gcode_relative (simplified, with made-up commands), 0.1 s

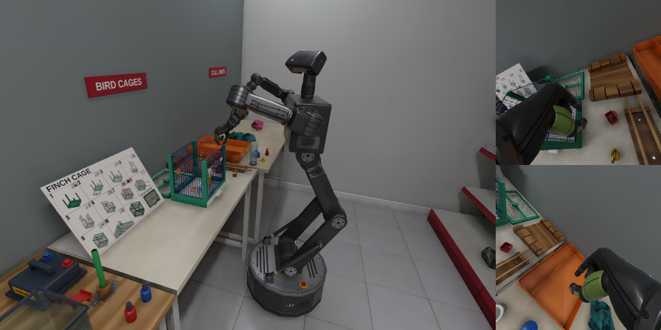R 374 -415 351, -1 0 -100, 100 -1 -1, 7, tips 15 31 124, 15 63 125, 7 44 74, -10 40 66, -21 40 59. L 455 -102 213, 2 -12 -99, -99 -11 -1, 7, tips 15 -31 124, 15 -62 125, 6 -44 74, -10 -40 66, -22 -39 59. Base. Camera 285 1256 691, 1 -91 -41, -100 -3 5

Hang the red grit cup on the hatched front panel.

T1 G91 G1 X0.0 Y0.0 Z0.0 A0.0 B0.0 C0.0 S7.3
T2 G91 G1 X1.3 Y-10.4 Z-26.2 A-0.5 B-0.1 C0.2 S7.2
